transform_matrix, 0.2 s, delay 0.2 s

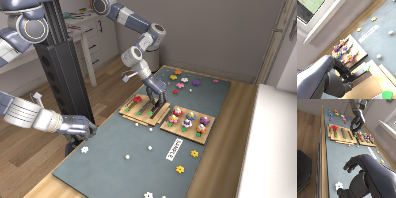R 331 -319 87, -13 11 -99, 57 82 1, 50, tips 15 14 124, 24 79 125, 6 79 125, -10 40 66, -22 39 59. L 487 -5 76, 1 9 -100, -100 2 -1, 12, tips 15 -33 124, 23 -60 126, 6 -60 125, -10 -43 56, -22 -42 50. Base. Camera 798 -617 614, -40 69 -60, 88 48 -3
right matrix: -0.809 0.573 -0.130 0.331 0.563 0.819 0.108 -0.319 0.168 0.015 -0.986 0.087; gripper: 0.050; thumb: 0.015 0.014 0.124; index: 0.024 0.079 0.125; middle: 0.006 0.079 0.125; ring: -0.010 0.040 0.066; little: -0.022 0.039 0.059
left matrix: -0.015 -1.000 0.010 0.487 -0.996 0.016 0.086 -0.005 -0.086 -0.008 -0.996 0.076; gripper: 0.012; thumb: 0.015 -0.033 0.124; index: 0.023 -0.060 0.126; middle: 0.006 -0.060 0.125; ring: -0.010 -0.043 0.056; little: -0.022 -0.042 0.050
base: 0.000 0.000 0.000

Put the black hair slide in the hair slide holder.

right matrix: -0.823 0.551 -0.136 0.328 0.541 0.834 0.108 -0.327 0.173 0.015 -0.985 0.085; gripper: 0.049; thumb: 0.015 0.015 0.124; middle: 0.006 0.080 0.125; ring: -0.010 0.040 0.065; little: -0.021 0.040 0.059
left matrix: -0.017 -1.000 0.006 0.486 -0.996 0.018 0.086 -0.006 -0.087 -0.005 -0.996 0.066; gripper: 0.000; thumb: 0.016 -0.041 0.122; index: 0.023 -0.056 0.124; middle: 0.006 -0.057 0.124; ring: -0.010 -0.043 0.055
